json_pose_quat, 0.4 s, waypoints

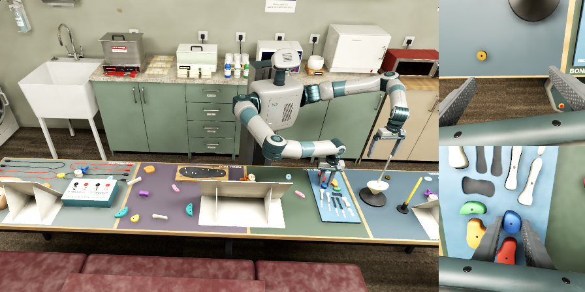R 550 74 28, 0 0 -100, -47 -88 0, 35. L 564 400 166, 0 0 -100, -24 -97 0, 128. Base. Camera 1439 -879 1178, -74 28 -61, 34 94 2
{"right": {"position": [0.550, 0.074, 0.028], "rotation": [0.002, 0.971, -0.240, 0.002], "gripper": 0.035}, "left": {"position": [0.564, 0.400, 0.166], "rotation": [0.001, 0.993, -0.121, 0.002], "gripper": 0.128}, "base": [0.000, 0.000, 0.000]}

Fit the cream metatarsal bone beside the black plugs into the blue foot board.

{"right": {"position": [0.549, 0.071, 0.055]}, "left": {"position": [0.564, 0.399, 0.166]}}
